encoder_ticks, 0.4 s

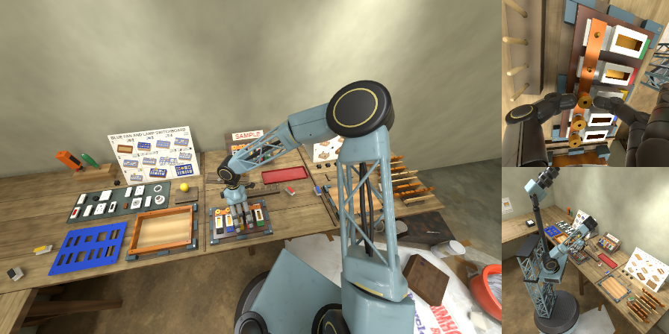R joints -30 53 50 113 -45 51 -129, 252 509 55, -14 -18 -97, -56 -80 23, 25, tips 0 -26 158, 30 125 157, 0 23 160, -30 125 157. Torso joints 539. Base. Head 35 52. Camera 1 253 863, 50 35 -79, 58 -82 0
1712,2649,2614,3337,1534,2633,583,25,0,-26,158,30,125,157,0,23,160,-30,125,157,539,0,0,2048,2449,2640

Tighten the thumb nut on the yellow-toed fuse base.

1707,2654,2622,3336,1507,2653,521,25,0,-25,157,30,124,157,0,22,160,-30,124,157,539,0,0,2048,2448,2640
